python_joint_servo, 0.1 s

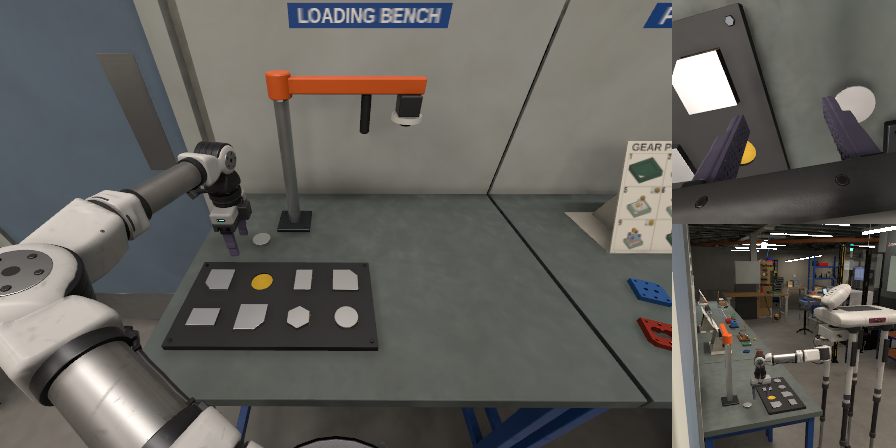R joints -66 106 98 81 73 87 -104, 767 248 933, -2 1 -100, 100 0 -2, 68. Torso joints 597. Base. Head 0 39. Camera 256 0 1400, 78 0 -63, 0 -100 0
arm.servo_j([-1.144, 1.857, 1.703, 1.419, 1.266, 1.513, -1.811])
arm.gripper.move(0.068)
torso.move(0.597)
base.move(0.000, 0.000, 0.000)
head.move(0.001, 0.679)

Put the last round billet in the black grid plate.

arm.servo_j([-1.006, 1.831, 1.730, 1.271, 1.287, 1.510, -1.802])
head.move(0.003, 0.677)
